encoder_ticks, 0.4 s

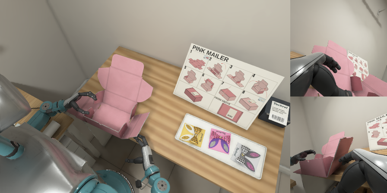R joints -24 45 -10 120 134 -28 -49, 314 -142 35, 0 91 -41, 94 14 32, 96, tips 15 -12 123, 21 106 124, 4 106 125. L joints -13 18 6 118 107 -45 -17, 392 142 96, 11 -97 -20, -94 -4 -33, 64, tips 16 -7 124, 21 -85 125, 4 -86 125. Torso joints 262. Base. Camera 141 -369 873, 46 31 -83, 49 -87 -6
1778,2564,1937,3412,3573,1735,1489,96,15,-12,123,21,106,124,4,106,125,1902,2256,2116,3385,3267,1531,1855,64,16,-7,124,21,-85,125,4,-86,125,262,0,0,2048

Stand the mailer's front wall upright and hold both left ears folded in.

1780,2565,1935,3412,3572,1736,1490,96,15,-12,123,21,106,124,4,106,126,1922,2265,2106,3369,3256,1536,1877,86,2,10,121,21,-96,125,4,-96,125,262,0,0,2048
